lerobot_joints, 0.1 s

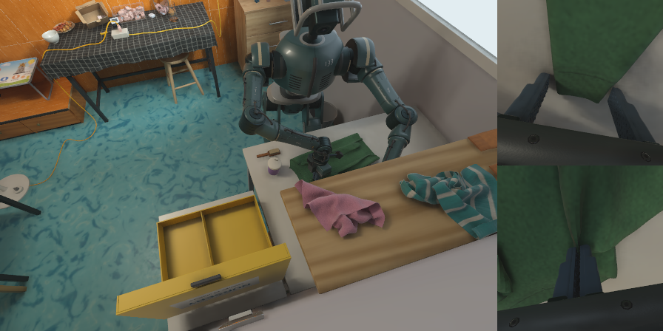R joints 90 9 -110 91 80 -66 -27, 454 29 786, 16 6 -98, 91 38 17, 3. L joints 77 23 -91 55 62 -72 -103, 657 242 777, 30 23 -92, -62 78 -1, 70. Torso joints 321. Base. Camera 921 -278 1730, -50 0 -86, 4 100 -3
{"right_j1.pos": 90.3, "right_j2.pos": 9.4, "right_j3.pos": -109.5, "right_j4.pos": 91.0, "right_j5.pos": 80.4, "right_j6.pos": -65.7, "right_j7.pos": -27.4, "right_grip.pos": 3, "left_j1.pos": 77.4, "left_j2.pos": 23.3, "left_j3.pos": -91.3, "left_j4.pos": 55.0, "left_j5.pos": 61.8, "left_j6.pos": -71.6, "left_j7.pos": -103.3, "left_grip.pos": 63, "t1.pos": 321.1, "forward.pos": 0.0, "left.pos": 0.0, "turn_left.pos": 0.0}

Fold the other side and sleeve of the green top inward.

{"right_j1.pos": 90.3, "right_j2.pos": 9.4, "right_j3.pos": -109.5, "right_j4.pos": 91.0, "right_j5.pos": 80.3, "right_j6.pos": -65.7, "right_j7.pos": -27.4, "right_grip.pos": 0, "left_j1.pos": 77.2, "left_j2.pos": 23.2, "left_j3.pos": -91.3, "left_j4.pos": 54.7, "left_j5.pos": 61.7, "left_j6.pos": -71.4, "left_j7.pos": -103.4, "left_grip.pos": 27, "t1.pos": 321.1, "forward.pos": 0.1, "left.pos": -0.1, "turn_left.pos": 0.0}
